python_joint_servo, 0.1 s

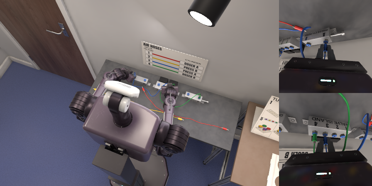R joints -1 -7 -13 81 1 -44 -11, 551 -54 81, 58 22 -79, -35 94 0, 13. L joints 1 16 -3 82 -34 -41 15, 550 217 82, 53 -24 -81, 42 91 1, 12. Torso joints 911. Base. Camera -203 -240 1642, 37 21 -90, 38 -92 -6
right.servo_j([-0.014, -0.119, -0.224, 1.422, 0.016, -0.772, -0.189])
right.gripper.move(0.013)
left.servo_j([0.026, 0.279, -0.057, 1.438, -0.597, -0.709, 0.268])
left.gripper.move(0.012)
torso.move(0.911)
base.move(0.000, 0.000, 0.000)

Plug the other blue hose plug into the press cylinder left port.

right.servo_j([-0.007, -0.121, -0.220, 1.404, 0.012, -0.776, -0.187])
right.gripper.move(0.000)
left.servo_j([0.034, 0.278, -0.063, 1.420, -0.596, -0.716, 0.267])
left.gripper.move(0.000)
